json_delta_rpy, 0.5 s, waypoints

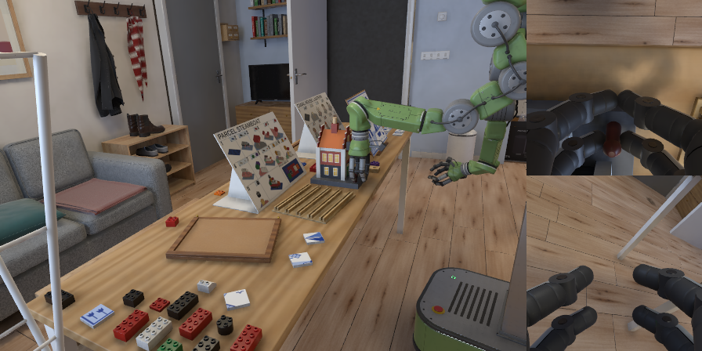R 322 -363 636, 88 -22 -42, 5 -84 55, 29, tips 18 -23 147, 18 22 147, -18 22 147, -18 -22 147. L 438 245 805, 0 -4 -100, -16 99 -4, 0, tips 18 9 146, 18 -5 146, -18 -13 146, -18 12 146. Base. Camera -82 1417 1278, 61 -72 -34, -78 -63 -7

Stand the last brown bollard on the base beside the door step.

{"right": {"position": {"x": 0.2, "y": 0.1, "z": -0.1}, "grip": 0.24, "thumb": {"thumb_x": 0.0, "thumb_y": 0.1, "thumb_z": 0.0}, "index": {"index_x": 0.0, "index_y": 0.3, "index_z": 0.1}, "middle": {"middle_x": 0.0, "middle_y": 0.3, "middle_z": 0.1}, "ring": {"ring_x": 0.0, "ring_y": -0.3, "ring_z": 0.1}}, "left": {"position": {"x": -0.4, "y": -0.1, "z": -0.5}, "grip": 0.17, "thumb": {"thumb_x": 0.0, "thumb_y": 9.5, "thumb_z": 1.0}, "index": {"index_x": 0.0, "index_y": -13.5, "index_z": 1.1}, "middle": {"middle_x": 0.0, "middle_y": -5.6, "middle_z": 0.0}, "ring": {"ring_x": 0.0, "ring_y": 7.1, "ring_z": 0.0}}, "base": {"forward": 0.0, "left": 0.2, "turn_left": 0.0}}
